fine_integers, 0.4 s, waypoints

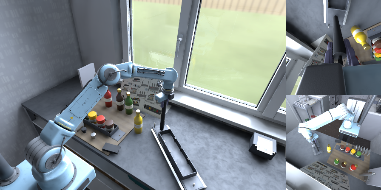R 667 -238 250, 0 0 -100, -94 35 0, 25. Base. Camera -82 -540 886, 69 43 -58, 54 -84 1
66718,-23791,24973,-17934,25791,35,2469,0,0,0

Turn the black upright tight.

65846,-24941,25064,-4284,31198,7,0,1,6,-1
